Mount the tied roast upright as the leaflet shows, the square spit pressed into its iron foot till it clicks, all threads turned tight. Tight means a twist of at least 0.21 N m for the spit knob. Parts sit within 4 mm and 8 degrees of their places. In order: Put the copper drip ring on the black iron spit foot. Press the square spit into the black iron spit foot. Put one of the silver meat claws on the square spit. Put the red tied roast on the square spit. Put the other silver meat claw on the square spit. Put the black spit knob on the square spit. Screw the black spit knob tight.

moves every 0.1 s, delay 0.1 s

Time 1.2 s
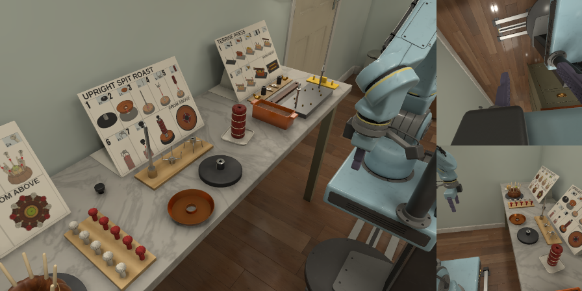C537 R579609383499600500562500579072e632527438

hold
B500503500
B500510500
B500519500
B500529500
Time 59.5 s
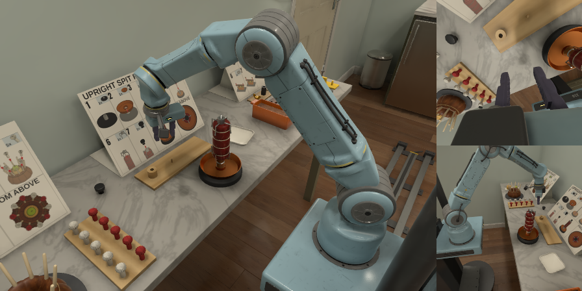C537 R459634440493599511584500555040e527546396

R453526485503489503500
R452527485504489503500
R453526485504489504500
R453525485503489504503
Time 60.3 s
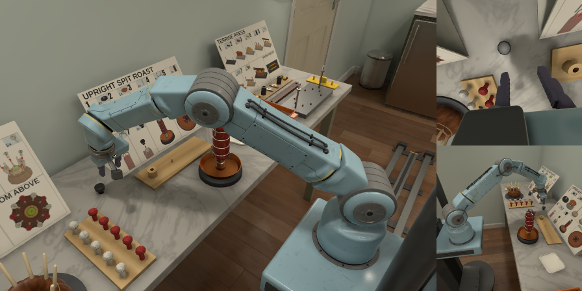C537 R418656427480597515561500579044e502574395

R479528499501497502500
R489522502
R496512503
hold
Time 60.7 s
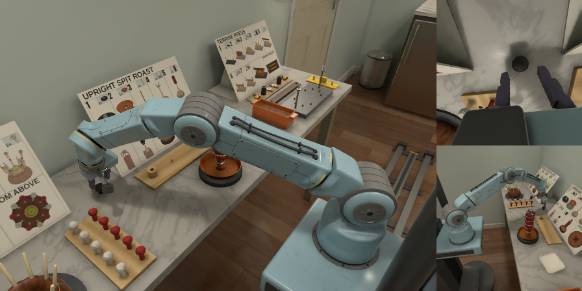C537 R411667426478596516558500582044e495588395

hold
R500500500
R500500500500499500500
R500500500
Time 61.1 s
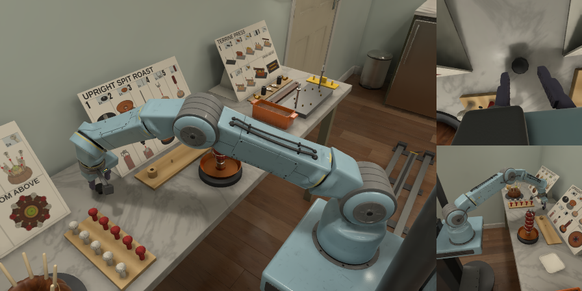C537 R410667426478596516558500582044e495588396

hold
hold
R499507502
R498515503501499500500
R497517504
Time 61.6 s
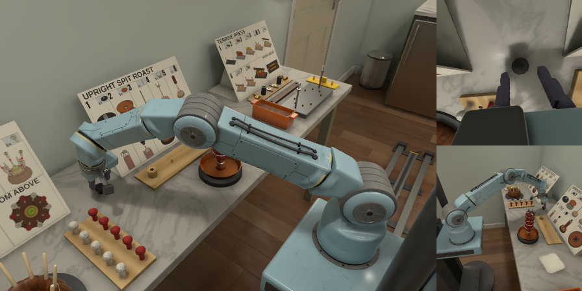C537 R410668427477596515557500582044e494589396

R498513503
R499507503
R500503502
hold
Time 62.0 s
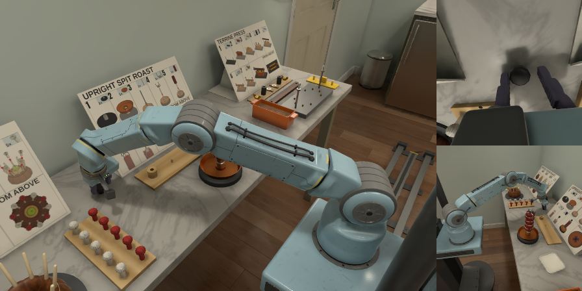C537 R409674428477596516556500583044e493593397

R501500500500500500460
R500500500500500500460
R500500500500500500460
R500500500500500500467
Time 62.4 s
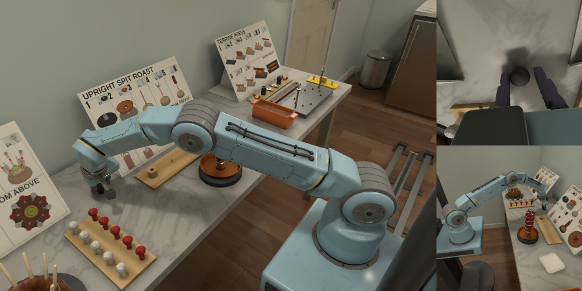C537 R410674428477596516556500583033e493593397

hold
hold
hold
hold
R500488500
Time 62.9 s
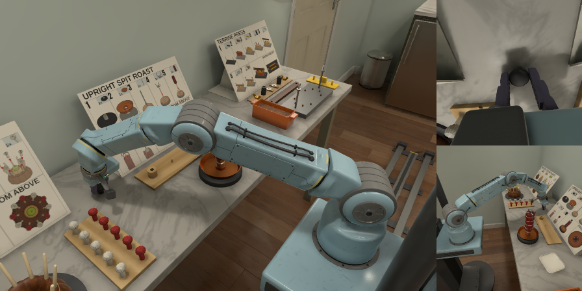C537 R410674428477596516556500583030e493593397

R501475500500499500500
R508467502500497500500
R516466504500494500500
R528465507500490500500
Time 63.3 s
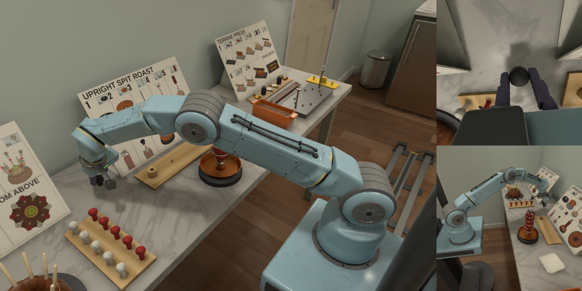C537 R412663429477596515554500584030e495587397

R539467509500486500500
R544468511500483500500
R544468511500483500500
R543468510500484499500
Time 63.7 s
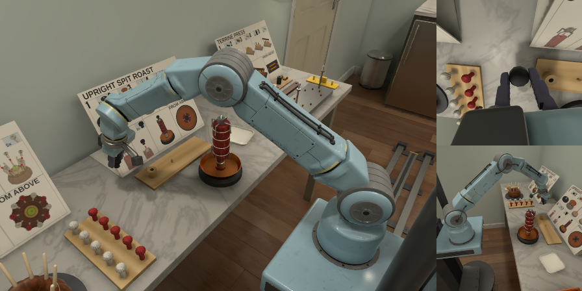C537 R428649433474596510534500594030e509566402

R544467510500483499500
R544469511499483500500
R545470511499483500500
R546472511500483500500
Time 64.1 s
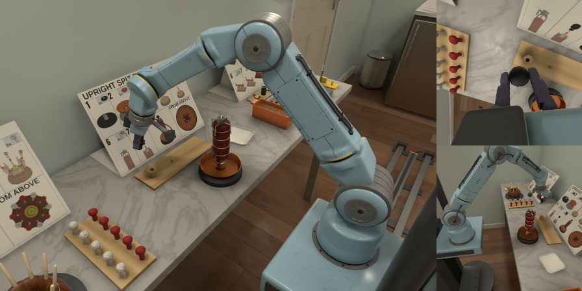C537 R448635438472596503510500599030e527550409

R547473511500482500500
R548475512500482500500
R549477513500481499500
R550480512500481499500
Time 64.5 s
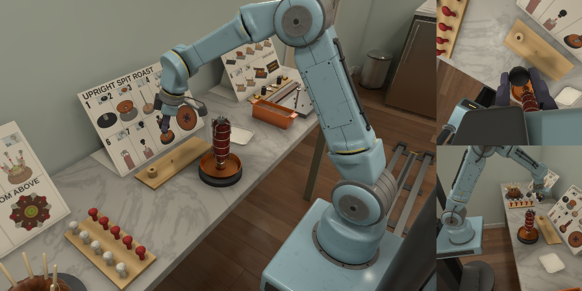C537 R468624442472596496483499599030e546539412

R551482513499481500500
R551483513499481500500
R550484513500481500500
R546485512500483500500
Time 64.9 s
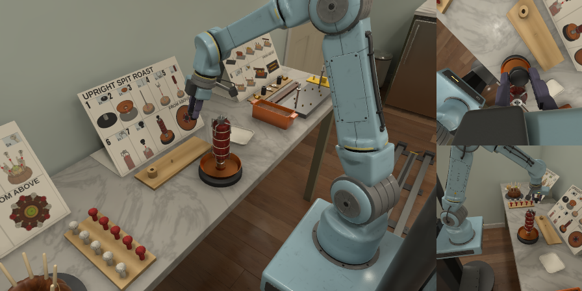C537 R491616448475596488456499590030e562532412

R542486511499485500500
R532491508499488499500
R523496506500491500500
R514504504500494500500
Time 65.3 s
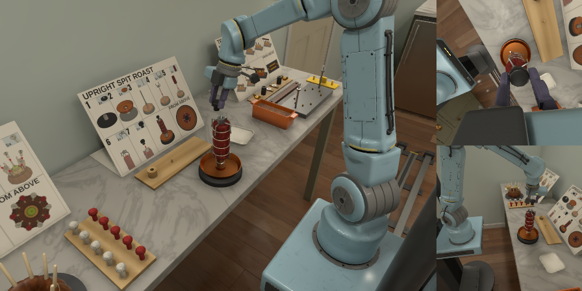C537 R507611451478596483438499578030e572529408

R508510503
R503508502
R501503501500500500500
hold
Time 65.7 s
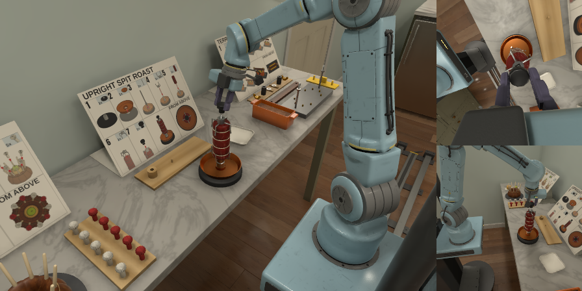C537 R510614452479596482435500576030e573529409

hold
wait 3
R500501501
R501502502
R501503501
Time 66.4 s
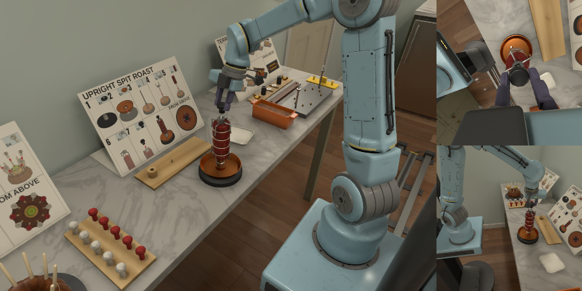C537 R510614453478596482435500576030e573529409

R500504500
R499504500
R500505500
R501505500
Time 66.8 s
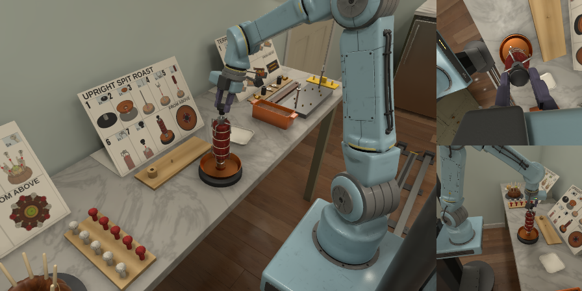C537 R510616453478596482435499576030e573530410

R500505500
R500507500
R500500500
hold
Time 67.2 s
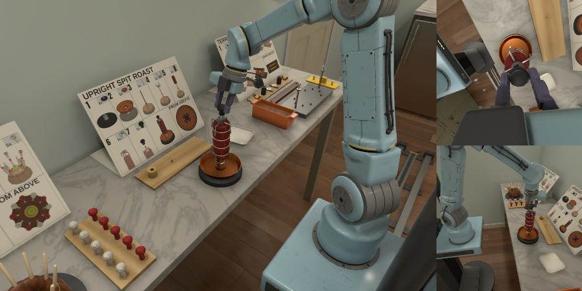C537 R510616453478596483435499576030e573530410

hold
hold
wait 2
R500498500500499500500
R500496500
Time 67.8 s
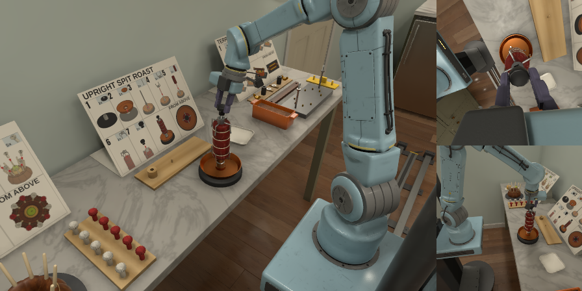C537 R510616453478596482435500576030e573530410

R500495499
R500495499
R500496500
hold
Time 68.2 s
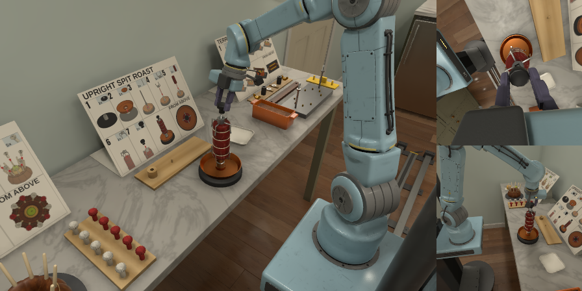C537 R510614453479596482434499575030e573530410

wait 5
R500501500
R499503500500500499500
R499505499
R500506500
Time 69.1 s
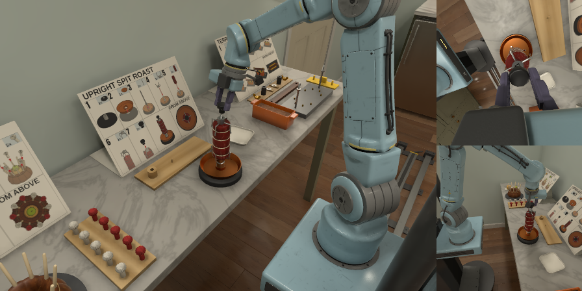C537 R510614453479596482434500575030e573530410

R500505500
R500505500
R500505500
R500506500
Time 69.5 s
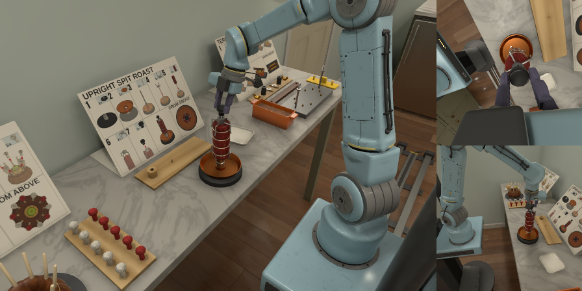C537 R510617453479596482434500575030e572530411

R500506500
R501505500
R501500500
hold
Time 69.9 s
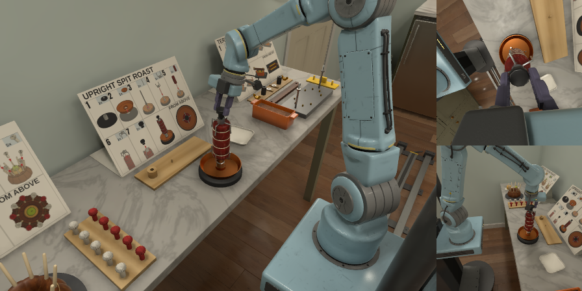C537 R510618453479596482434500575030e572530412

hold
hold
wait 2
R499500499500519500500
R497500498500537500500
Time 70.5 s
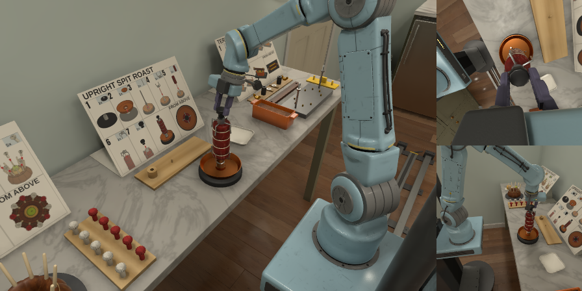C537 R510618453478596483437500578030e572530411

R496500498500543499500
R496500500500540499500
R497500500500538500500
R497500501500537500500
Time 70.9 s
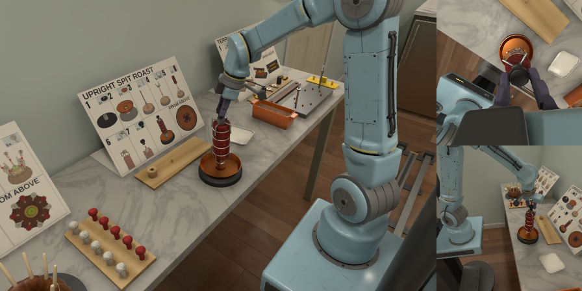C537 R507618452472596498492499600030e572528404

R497500501499536499500
R498500502499534499500
R498501502500534499500
R498501502500534500500
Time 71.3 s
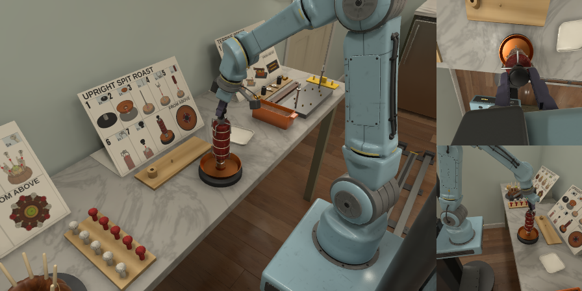C537 R505618453475596512543500591030e571527400

R499501503499535500500
R499501503499535499500
R500501504499536499500
R500501504499537500500
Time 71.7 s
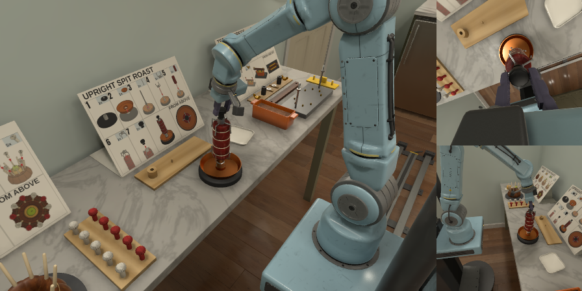C537 R504618454484596523581500558030e568528398

R501501504499539500500
R501501505499542500500
R502501505499547499500
R503501506499550499500
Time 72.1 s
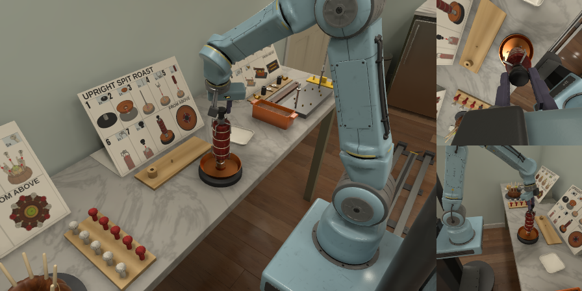C537 R504618456499596528600500502030e562529398

R505501506500554500500
R506501505500557499500
R507501504499559499500
R508501503499559500500
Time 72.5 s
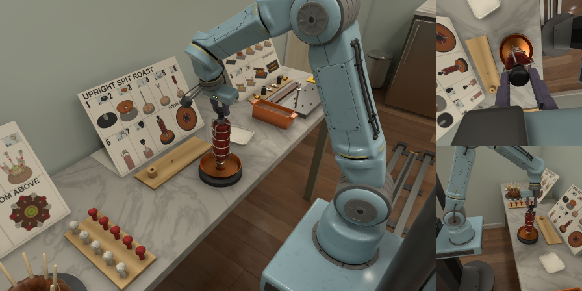C537 R505618459519596520571500429030e552533400

R508501502499559499500
R508501500499559499500
R508501498499559500500
R507501497499554500500
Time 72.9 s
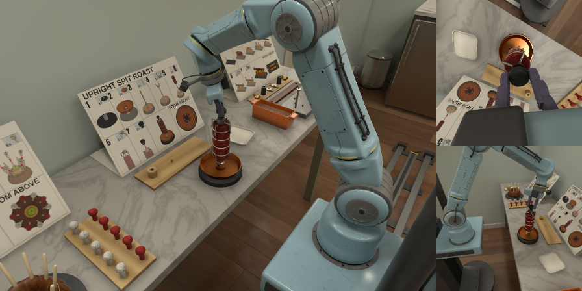C537 R509618460527596497490500401030e544537403

R504501498499534500500
R501501499500513500500
hold
hold
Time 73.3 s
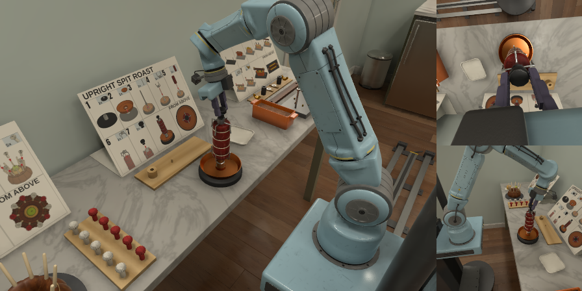C537 R510618459524596487450500413030e542538404

R500501500500500500510
R500501500500500500508
hold
hold
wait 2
